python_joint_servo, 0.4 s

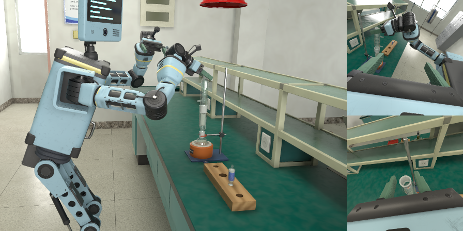R joints 99 25 -44 99 -140 91 39, 642 -140 414, 82 16 -54, 18 -98 -2, 48. L joints 99 33 -26 111 107 -79 8, 415 76 515, 12 -92 -38, -97 -19 15, 110. Torso joints 455. Base. Camera 173 -1636 592, 20 95 -24, 98 -19 3
right.servo_j([1.734, 0.442, -0.766, 1.730, -2.440, 1.586, 0.687])
right.gripper.move(0.048)
left.servo_j([1.731, 0.573, -0.457, 1.935, 1.863, -1.376, 0.142])
left.gripper.move(0.110)
torso.move(0.455)
base.move(0.000, 0.000, 0.000)

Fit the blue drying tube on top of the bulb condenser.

right.servo_j([1.737, 0.448, -0.759, 1.751, -2.430, 1.603, 0.697])
